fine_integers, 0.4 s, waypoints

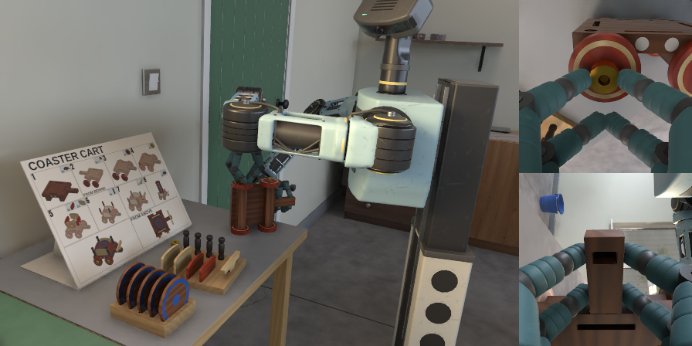R 308 -192 76, -51 86 0, 1 0 100, 19, tips 18 -18 130, 19 17 130, -19 17 130, -19 -18 130. L 408 -83 170, 0 0 -100, -86 -52 -1, 17, tips 19 15 131, 19 -18 131, -19 -6 128, -19 6 128. Base. Camera 157 1051 533, 17 -94 -28, -98 -20 5
30771,-19164,7632,5148,-19186,-19198,1910,1819,-1805,13026,1857,1726,12995,-1857,1749,12981,-1857,-1768,13007,40768,-8328,17014,-27315,15413,-16,1664,1890,1532,13089,1857,-1752,13112,-1857,-595,12771,-1857,573,12769,0,0,0

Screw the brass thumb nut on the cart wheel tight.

30779,-19175,7662,5166,-19173,-19227,395,1817,596,11999,1757,-2148,10404,-1857,-2116,10405,-1957,2143,10307,42515,-8293,16957,-16487,26719,-39,172,1889,331,12589,1857,147,12312,-1857,214,12361,-1857,-127,12369,-5,-1,-3
